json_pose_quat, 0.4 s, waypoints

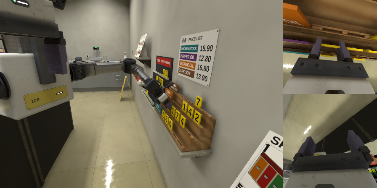R 518 -294 421, 0 0 -100, 0 -100 0, 94. L 627 394 118, 57 36 -74, 53 -85 0, 45. Base. Camera 757 -416 454, -35 88 -31, 93 38 2
{"right": {"position": [0.518, -0.294, 0.421], "rotation": [0.000, -1.000, 0.000, 0.000], "gripper": 0.094}, "left": {"position": [0.627, 0.394, 0.118], "rotation": [0.101, -0.897, -0.258, -0.345], "gripper": 0.045}, "base": [0.000, 0.000, 0.000]}

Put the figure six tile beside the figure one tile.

{"left": {"position": [0.627, 0.394, 0.134], "gripper": 0.035}}
